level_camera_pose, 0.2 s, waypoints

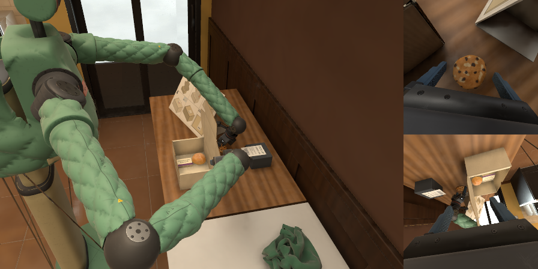R 99 841 908, -16 66 73, -98 0 -21, 84. L 117 1065 1277, -37 88 30, 64 0 77, 107. Base. Camera 1895, 1 61 79, 100 -1 0
R525710477484566573402500479084 L529766569463588530564500577107 B500500500

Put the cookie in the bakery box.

L528770571463588530564500577107
